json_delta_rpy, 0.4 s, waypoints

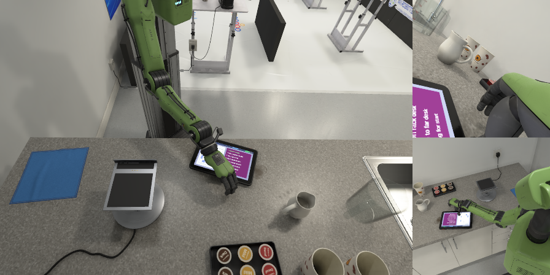R 693 -315 937, 38 -11 -92, 90 -19 40, 44, tips 15 17 124, 21 76 125, 4 76 125, -12 77 122. Camera 849 -652 1674, -39 47 -79, 73 68 5

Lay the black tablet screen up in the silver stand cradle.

{"arm": {"position": {"x": -20.3, "y": 51.7, "z": 0.8}, "rotation": {"roll": 0.4, "pitch": 0.3, "yaw": 4.2}, "thumb": {"thumb_x": 0.1, "thumb_y": -0.2, "thumb_z": 0.0}, "middle": {"middle_x": 0.0, "middle_y": 0.7, "middle_z": 0.0}, "ring": {"ring_x": 0.0, "ring_y": -0.2, "ring_z": 0.0}}}
